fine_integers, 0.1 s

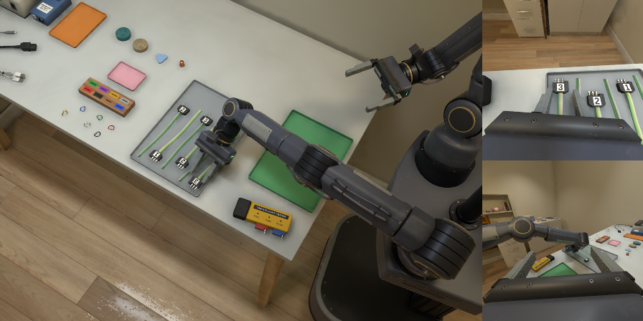R 352 -150 286, 73 68 -10, 68 -73 2, 110. L 702 126 25, 25 69 -68, 95 -33 1, 39. Camera 383 729 1358, 15 -46 -88, -93 -37 4
35248,-14968,28593,-18792,-7639,-17212,11000,70223,12603,2505,-20570,-14759,-9019,3874

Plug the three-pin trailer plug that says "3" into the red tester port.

35251,-14968,28592,-18789,-7653,-17222,11000,70355,12594,2365,-20695,-14553,-9089,2174
